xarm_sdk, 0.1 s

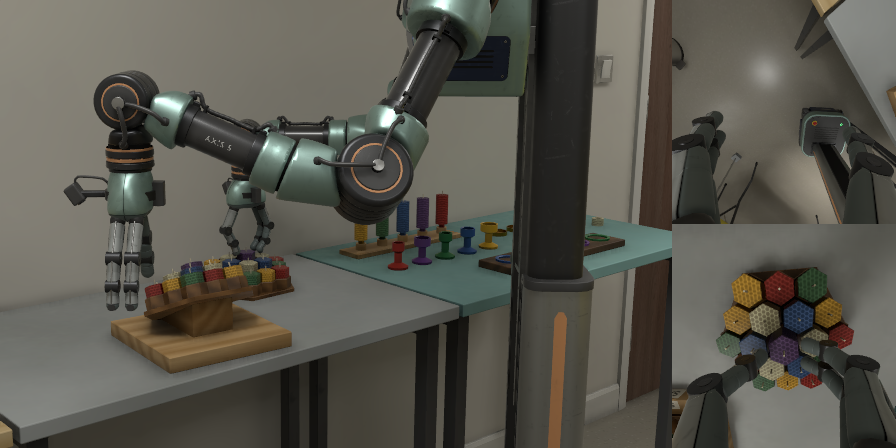R 451 -428 90, 0 0 -100, -74 -67 0, 36, tips 0 -27 145, 12 26 146, -12 26 146. L 498 410 248, 0 0 -100, 0 -100 0, 126, tips 0 75 145, 12 -74 147, -12 -74 147. Base. Camera 206 1664 608, 3 -98 -22, -100 -3 1
right.set_servo_cartesian([451.2, -428.4, 89.5, 180.0, 0.0, -48.1])
right.set_gripper_position(241)
right.move_thumb(0.0, -26.6, 145.2)
right.move_index(11.5, 26.4, 146.3)
right.move_middle(-11.5, 26.2, 146.2)
left.set_servo_cartesian([497.5, 410.1, 248.5, 179.9, 0.1, 0.0])
left.set_gripper_position(850)
left.move_thumb(0.0, 75.1, 145.4)
left.move_index(11.5, -74.1, 146.5)
left.move_middle(-11.5, -74.1, 146.5)
base.move(0.0, 0.0, 0.0)

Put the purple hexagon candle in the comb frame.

right.set_servo_cartesian([439.7, -416.9, 113.5, 180.0, 0.0, -48.1])
right.set_gripper_position(354)
right.move_thumb(0.0, -38.6, 145.2)
right.move_index(11.5, 38.4, 146.3)
right.move_middle(-11.5, 38.2, 146.2)
left.set_servo_cartesian([496.8, 410.5, 248.5, 179.9, 0.2, 0.0])
base.move(0.2, -0.1, 0.0)
